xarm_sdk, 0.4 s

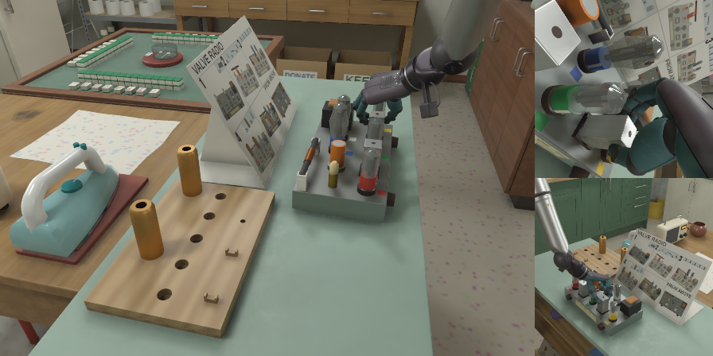R 447 -369 111, -1 -51 -86, 100 -3 0, 28, tips 14 25 124, 24 68 125, 6 69 125, -10 43 56, -22 41 51. Base. Camera 476 513 525, 21 -80 -56, -97 -24 -1
arm.set_servo_cartesian([447.1, -368.5, 110.9, 179.7, 30.6, 88.2])
arm.set_gripper_position(248)
arm.move_thumb(13.9, 25.4, 123.9)
arm.move_index(24.0, 68.3, 124.7)
arm.move_middle(6.2, 68.7, 125.0)
arm.move_ring(-10.0, 42.9, 55.9)
arm.move_little(-21.8, 40.9, 51.0)
base.move(0.0, 0.0, 0.0)

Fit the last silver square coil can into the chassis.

arm.set_servo_cartesian([446.1, -367.6, 100.1, 180.1, 30.4, 88.6])
arm.set_gripper_position(118)
arm.move_thumb(18.0, 51.7, 114.7)
arm.move_index(22.4, 55.1, 121.1)
arm.move_middle(5.5, 54.9, 120.1)
arm.move_ring(-10.2, 43.2, 55.8)
arm.move_little(-21.8, 41.9, 51.0)
base.move(0.0, -0.1, 0.0)
